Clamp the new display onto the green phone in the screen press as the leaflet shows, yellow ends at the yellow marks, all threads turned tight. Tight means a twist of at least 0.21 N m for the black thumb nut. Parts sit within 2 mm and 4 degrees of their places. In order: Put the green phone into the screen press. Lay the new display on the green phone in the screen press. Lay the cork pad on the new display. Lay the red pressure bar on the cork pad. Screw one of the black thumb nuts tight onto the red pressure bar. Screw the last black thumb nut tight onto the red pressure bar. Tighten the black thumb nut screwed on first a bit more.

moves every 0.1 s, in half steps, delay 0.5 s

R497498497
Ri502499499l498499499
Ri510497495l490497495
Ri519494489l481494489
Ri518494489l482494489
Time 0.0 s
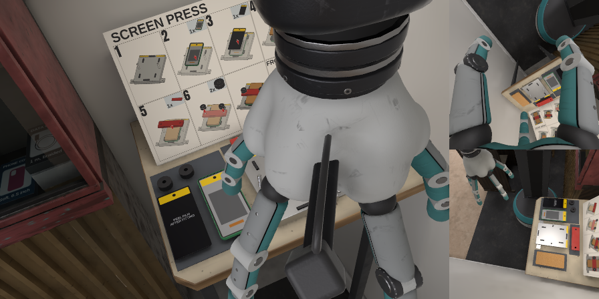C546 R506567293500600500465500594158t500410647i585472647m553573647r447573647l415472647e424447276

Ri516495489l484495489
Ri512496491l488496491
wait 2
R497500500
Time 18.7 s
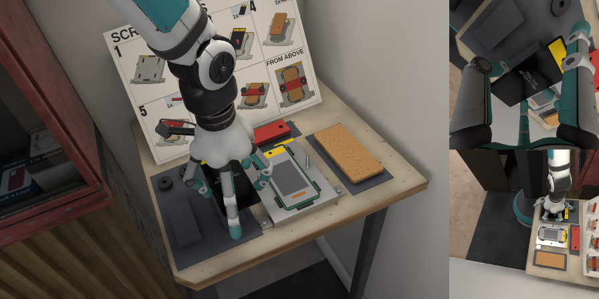C546 R486626356500600500594500535076t500454646i604466637m527537647r473538647l396467637e446477318

R523514507
hold
hold
hold
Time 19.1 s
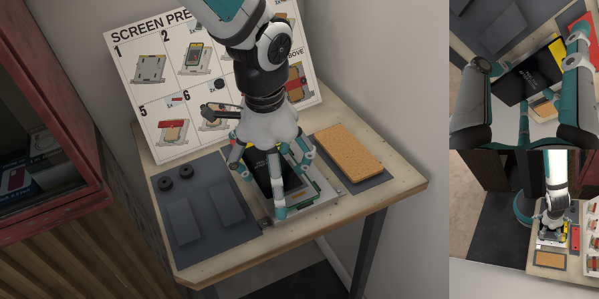C546 R502626362500600500594500535076t500454646i604466637m527537647r473538647l396467637e453486320

hold
R499510498
R499522498502502499500
R499528498
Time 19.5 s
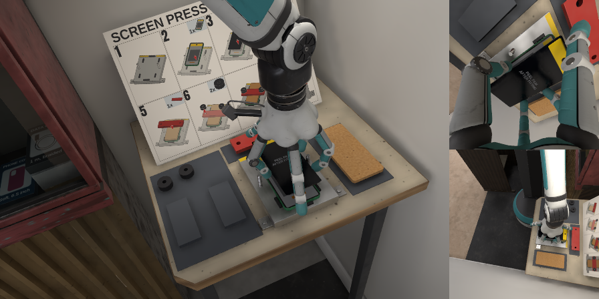C546 R506629363500600500594500535076t500454646i604466637m527537647r473538647l396467637e454489320

R499526498
R497524497
R497518497
R499508498
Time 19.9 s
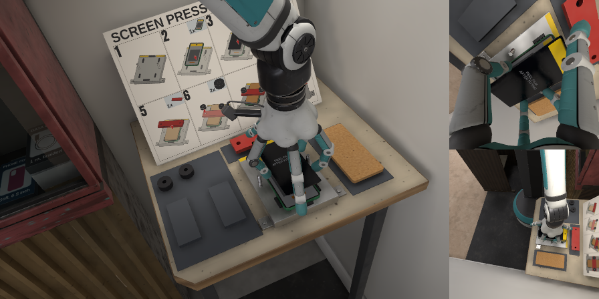C546 R506631363500600500594500535076t500454646i604466637m527537647r473538647l396467637e455491321

hold
hold
R499496496
R499496496500498500500
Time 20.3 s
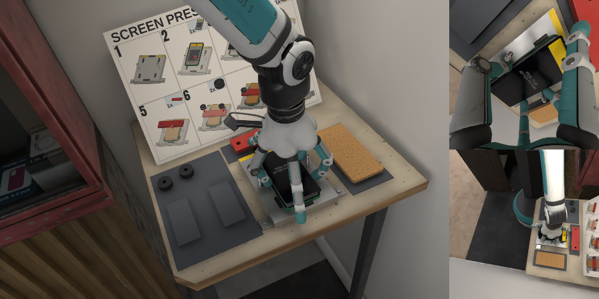C546 R506637363501600500594499534076t500454646i604466637m527537647r473538647l396467637e456495322

hold
R499498498
R499500498
hold
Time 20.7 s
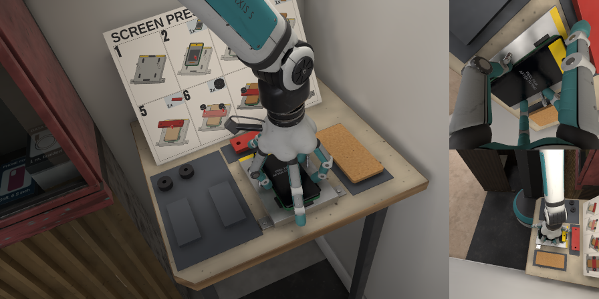C546 R506637363501600500594499534076t500454646i604466637m527537647r473538647l396467637e456495322

hold
Rt500502500i503499498
Rt500501500i501500499m500499500r500499500
Rt500499500i499500500m500501500r500501500
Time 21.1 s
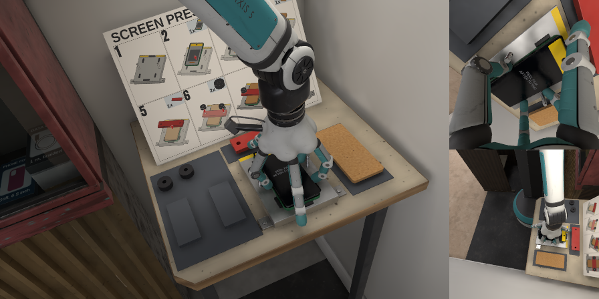C546 R506637363501600500594499535076t500454646i604466637m527537647r473538647l396467637e456495322

Ri499500501m501501500r499501500
Rt500499500m501501500
Rt500499500m501501500r499502500
Rt500498500m501502500r498503500
Rm501502500
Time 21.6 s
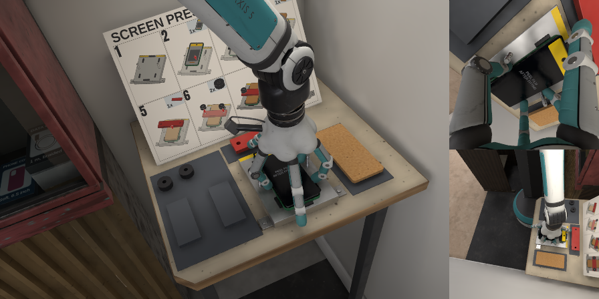C546 R506637363501600500594499535077t500453646i605466636m527538647r473537647l396467637e456495322

hold
Rr499502500
hold
Ri503499497m501501500r499501500l497499497
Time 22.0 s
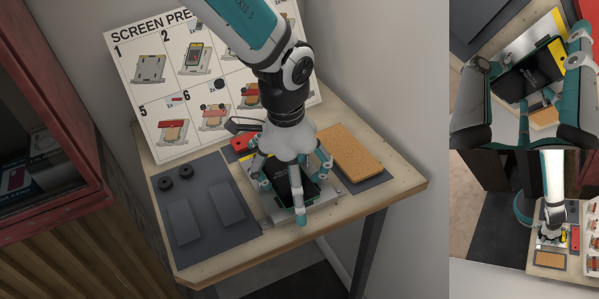C546 R506637363501600500594499535082t500451646i604466637m528540647r471540646l396467637e456495322

Ri506498495r500499500l494498495
Rt500499500i507498494m501500500r500499500l493497494
Ri506498495l494498495
R499494498i503499497
R499476498l498499498
R502456499i502500498
R521442504i503499497l499500499
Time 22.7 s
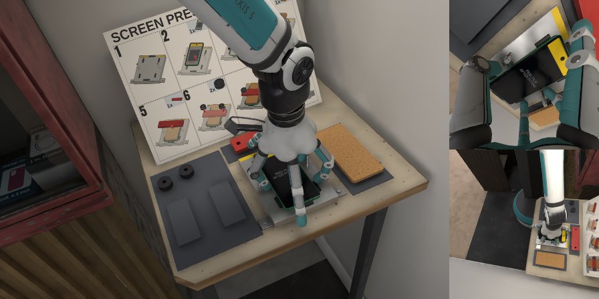C546 R506637363501600500594499535084t500451646i608465634m529541647r470541646l393465634e456495322

R546440512t500501500i503499497m499499500r501499500l499500499
R574456525
R592480531t500503500i500500499m498498500r502498500l503501502
R596498533i502499498l499500500
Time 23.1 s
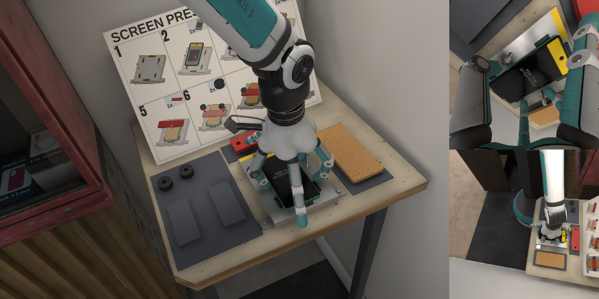C546 R506634363501600500594499535084t500450646i610464632m530540647r470541646l388464630e455492321

R589506531500500500500t500503500i502500498m498498500r502498500l501500501
R574520525t500500501i504499496m500499500r500499500l498499499
R556534519t500500501r500499500
R533540509t500499500i502499498
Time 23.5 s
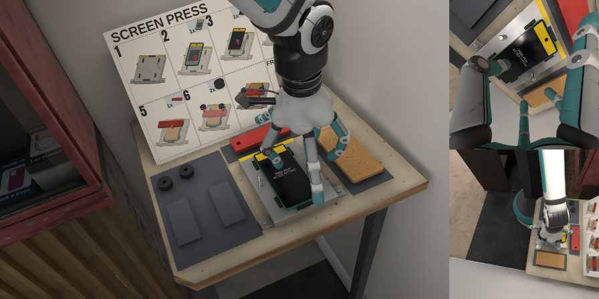C546 R518624367501600500594499535082t500451646i611464631m529540647r471540646l388463629e458496320

R513534503t500500499
R502520499
Ri504499496
hold
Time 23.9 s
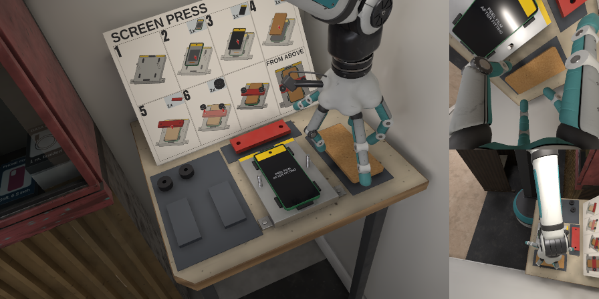C546 R536628374500600499594501535078t500453647i610465632m528538647r472538647l388463629e465517322

hold
R499510498i503499498
R499524498
R497530497i503499497
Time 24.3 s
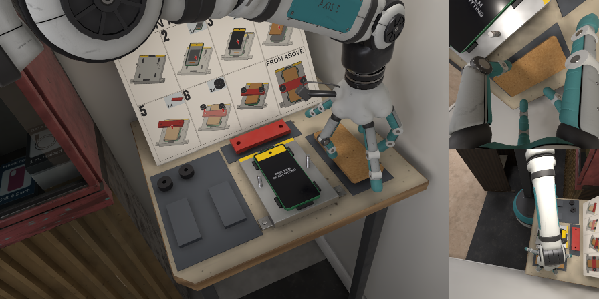C546 R539634375500600500594500535078t500453646i609464632m528538647r472538647l387463629e465524322

R497522497i502499498
R497512497
hold
hold
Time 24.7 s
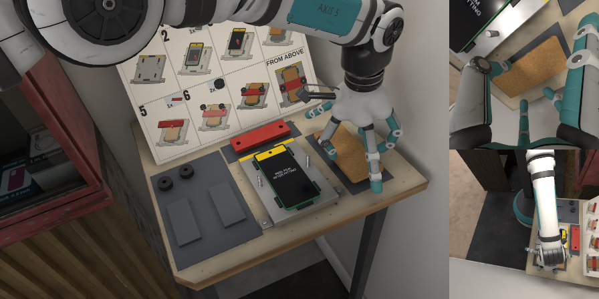C546 R539637375500600500594500535078t500453646i611464631m528538647r472538647l387463629e465527322

Rt500501500m499499500r501499500
Rt500504500m497497500r503496500
hold
Rt500501500m499499500r501500500
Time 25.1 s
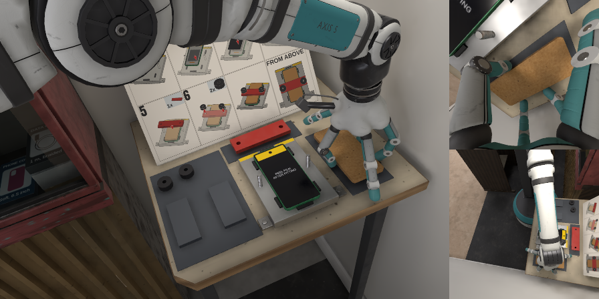C546 R539640375500600500594500535077t500453646i613463629m528537647r472537647l387463629e465530322

Rt500502499i496501503m499498499r501499499l503501502
Rt500503499i495502504m499497499r501498499l504502504
Ri494502505l505502505
Rt500503500l505502505
Ri497501503l502501502
R497494497i497501503
R497480497
R497460497
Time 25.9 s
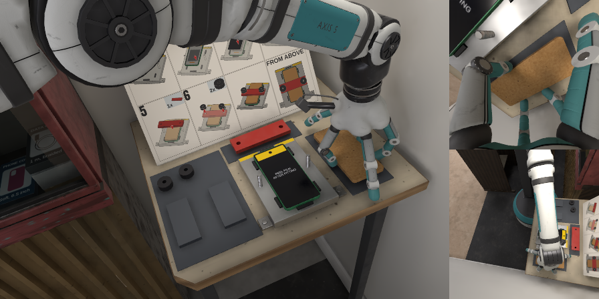C546 R539640375500600500594500535073t500455646i608465633m526536646r474536646l390464632e465530322

R485440494i500500499r500497500
R465432485
R441446475i499500500
R424468469
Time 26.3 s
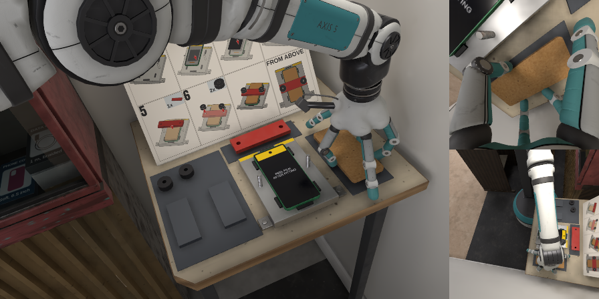C546 R539639375500600500594500535073t500455647i605466636m526536646r474536646l393466634e465528322

R415486468
R414494467
R418502466
R426504470
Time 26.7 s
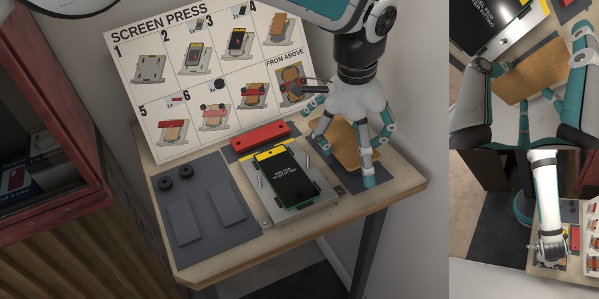C546 R530627372501600500594499535073t500455647i604466636m526536646r474535646l393466634e463509321

R445510477
R465516485m500497500r500498500
R482512491
hold
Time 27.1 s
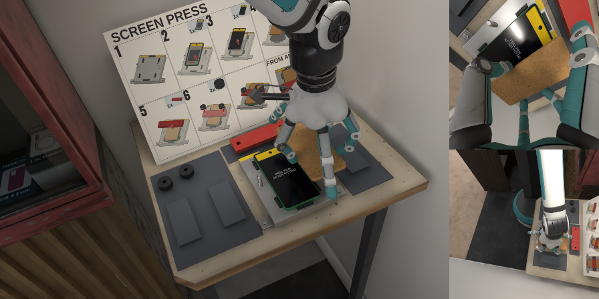C546 R514626366501600500594499535073t500454647i603466636m526536646r474535646l393466634e456492320

hold
R500508497
R500520497
R500528497
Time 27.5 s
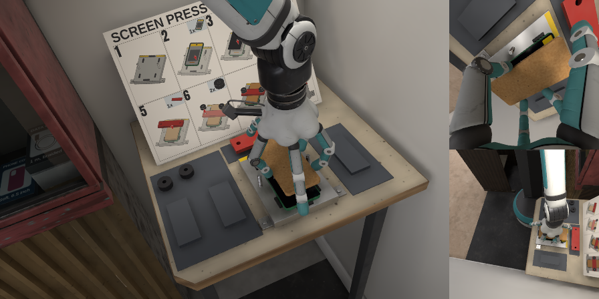C546 R506629363501600500594499535073t500454647i603466636m526535647r474536647l393466634e454489320

R499526498
R499520498
R499516498
hold
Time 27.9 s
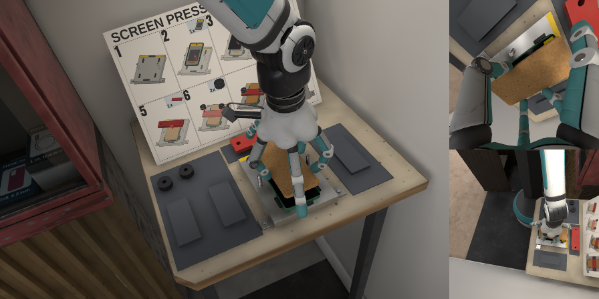C546 R506631363500600500594500535073t500454647i603466636m526535647r474536647l393466634e455491321

hold
hold
hold
Rt500502500m500499500r500499500
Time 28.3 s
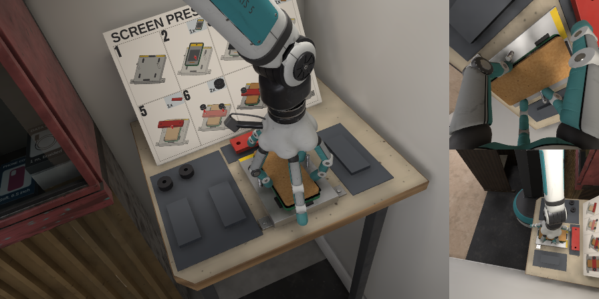C546 R506636363500600500594500535073t500454647i603466636m526535647r474536647l393466634e456494322

Rt500501500m500499500r500499500
Rt500499500m500501500r500501500
Rm501501500r499501500
Rt500499500m501501500r499501500
Rt500499500m501501500r498501500
Rt500498500m502502500r498502500
Ri503499498m502502500l498499499
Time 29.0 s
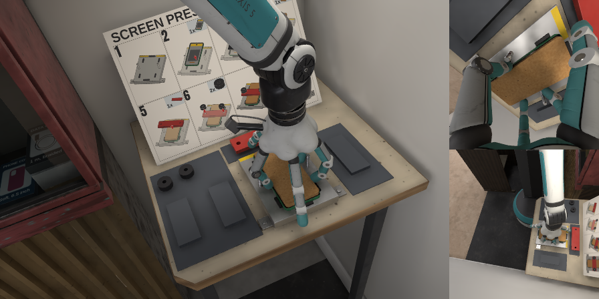C546 R506637363500600500594500535074t500454647i603466636m526536647r474536647l393466634e456495322

Rt500499500i506498496l497499497
Ri507498495r500501500l496498496
Ri505499496
Ri503499497
Rl496499496
Ri503499497
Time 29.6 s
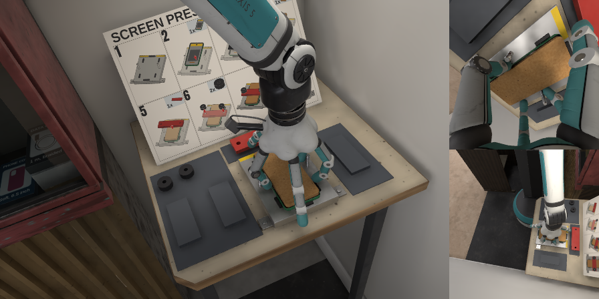C546 R506637363500600500594500535080t500451647i606465634m528538647r471538647l392465634e456495322

hold
R499488496
R499468496
R495452507500484500500i503499497
R489444522500454500500
R483452537500430500500t500504500i502499498m497497500r502497500
R481470546500420500500t500507500m495494500r504494500
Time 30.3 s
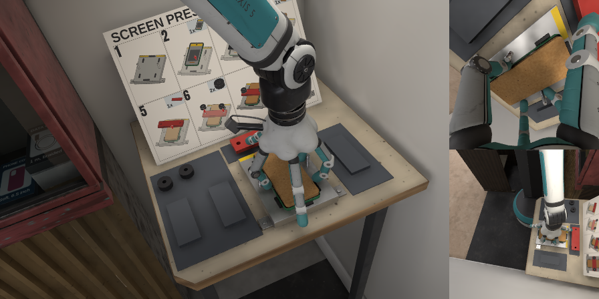C546 R506637363500600500594500535080t500451647i611464631m528539647r472539647l391465633e456494322

R480486552500418500500t500510500m494492500r506492500
R479494550498418501500t500511500i501500499m493491500r507491500
R479496550500418500500m498497500r505494500
R479496550500418500500t500504499i499501501m498497499r502497499l497499497
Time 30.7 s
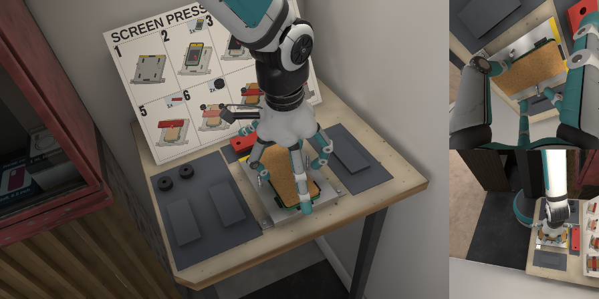C546 R505627366501600500584499555080t500451647i611464631m528539647r472539647l391465633e452488322

R477500555500418500500t500501500i501500499m499498500r501499500l496498496
R475504559500418500500t500503500m497496500r502497500
R475516559501434502500t500503499i502499498m499498499r501498499l497499497
R479530550501458502500t500501500i503499497m499499500r501499500l496499497
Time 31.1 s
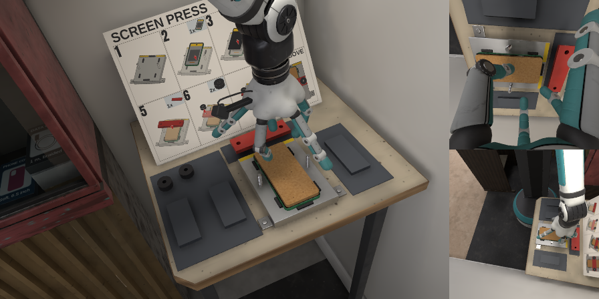C546 R501624378500600500537500593058t500463647i612463630m522530647r478530647l391465633e449490327

R484538534502480499500t500501500m499499500r501499500
R491536518502494499500t500502500i501500499m499498500r501499500l499500499
R497524503t500499500i502499497m500501500r500501500l498500498
R500510497t500502499i501499499m499498499r501498499l501500501
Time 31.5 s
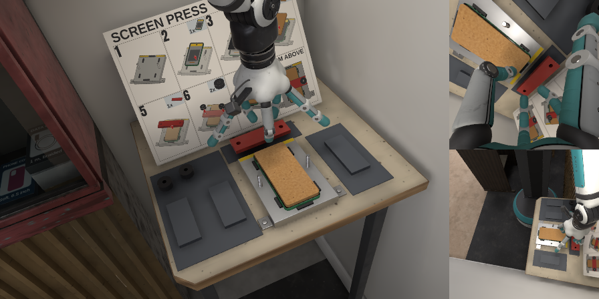C546 R496626392500600500473500596050t500468646i610464632m520527646r481526646l390464632e446496333

Rt500500501i504499496m500500501r500500501l499499499
Ri504499496
Rt500499501m500500501r500500501l499500499
R499504498
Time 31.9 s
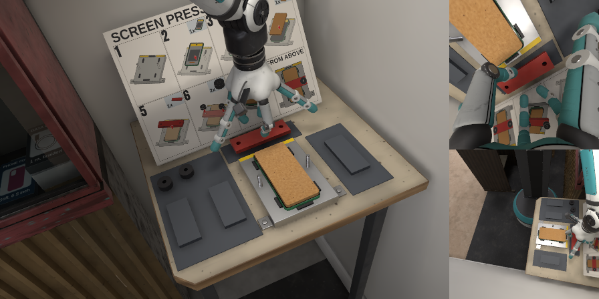C546 R494633397500600499465500594047t500469646i610464632m519526646r481526646l388464630e446503336

R497516500i502499498
R497524500
R499526498
R499520498i504499496
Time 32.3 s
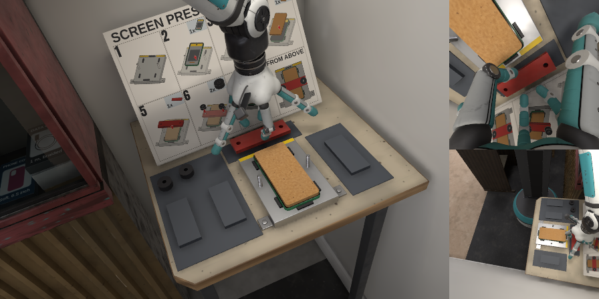C546 R494634397500600500465500594047t500469647i610464632m519526647r481526647l388463629e446503336

hold
hold
Rt500503500i502499498m498498500r502498500
Rm498498499
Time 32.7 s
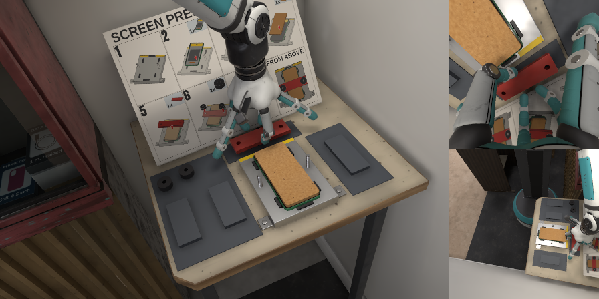C546 R493639397500600500465500594047t500468647i610464632m519526647r482525647l387463629e447507337

Rt500505498m497496498r503496498l501500501
Rt500508496i499500501m496494497r504494497l506502505
Rt500509496i495502504m496493497r504493497
Ri493503506l506502505
Ri494502505l506502505
Ri494502505l506502505
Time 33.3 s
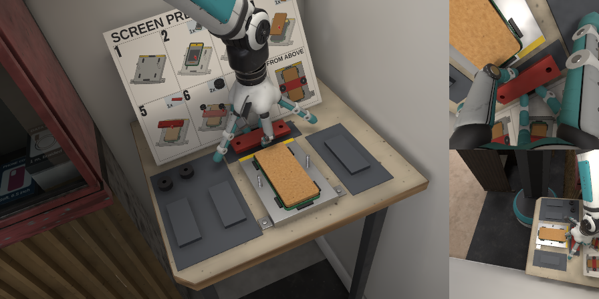C546 R493640397500600500465500594043t500470647i611464631m517524647r483524647l387463629e447508338

Ri494502504l506502504
R499494496i497501502l506502504
R499480496i499500501l506502504
R499462496i497501502l507502504
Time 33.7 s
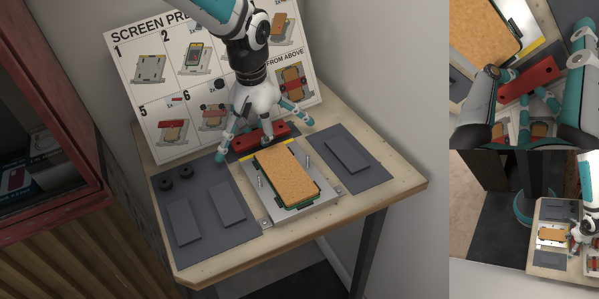C546 R493640397500600500465500594040t500471646i604466637m516523646r484523646l395466636e447508338

R504442486l507502504
R509434470i498501501
R516446446i499500500l504501502
R520466430i499500501l503501501
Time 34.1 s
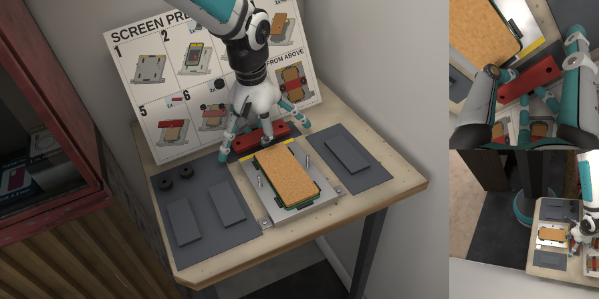C546 R493639397500600500465500594040t500471646i600468640m516523646r484523646l402468640e447507337

R524484419i497501502m498494498
R526492417
R525500420i501500499r502494498l501500500
R522504428i501500499
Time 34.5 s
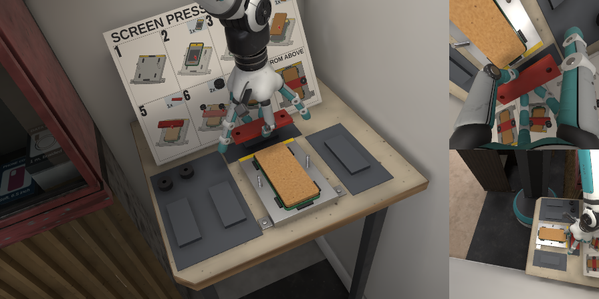C546 R496627389500600500465500594040t500471646i597469642m516523646r484523646l409470644e446496333

R514512447
R509514467i498501501
R505510483
Ri497501501
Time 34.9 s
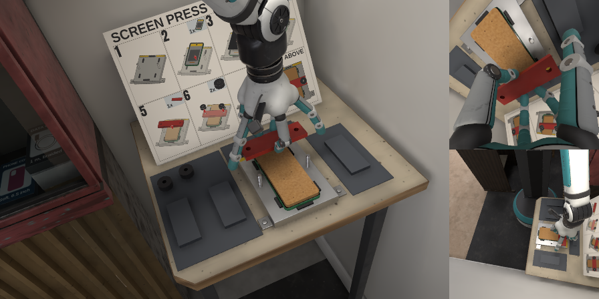C546 R502626372500600500465500594040t500471646i595469643m516523646r484523646l411471645e450489325

hold
Ri497501501
Ri497501501r502493498
R499504498
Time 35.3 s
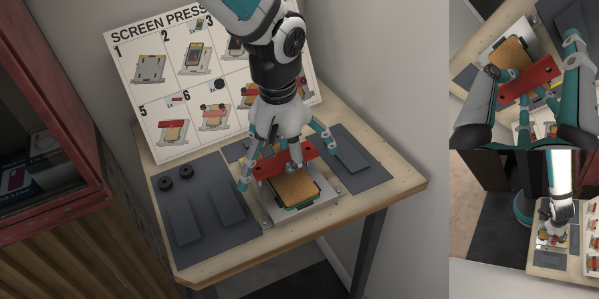C546 R504629367500600500465500594041t500471646i594470643m516523646r484523646l411471645e453489322

R499512498
R497516497
R497516497
R499514498
R499512498
hold
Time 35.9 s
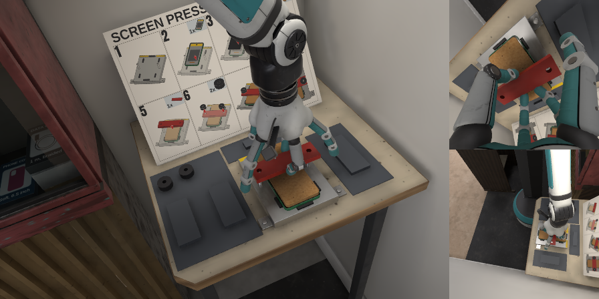C546 R504630367500600500465500594040t500471646i590471645m516523646r484523647l411471645e453491322

hold
hold
R497498497t500506498m499495499r501495498
Rt500502499m500498499r500498499
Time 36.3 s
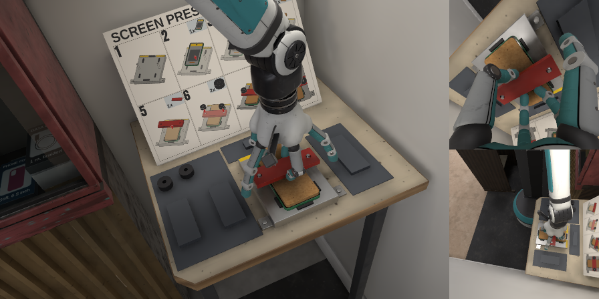C546 R504634367500600500465500594040t500471646i589471645m516523646r484523647l411471645e454493323

Rt500499500m500501500r500501500
Rr500501500
Rm501501500r499501500
Rt500499500m501501500r499501500
